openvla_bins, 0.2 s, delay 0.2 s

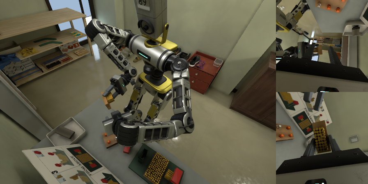R -161 30 671, -57 69 -44, -25 -66 -71, 43. L -113 113 583, -39 -7 92, -89 30 -35, 45. Base. Camera 754, 4 -68 -73

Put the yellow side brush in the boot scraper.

128 127 127 130 123 128 76 125 120 128 142 132 123 105 128 128 128
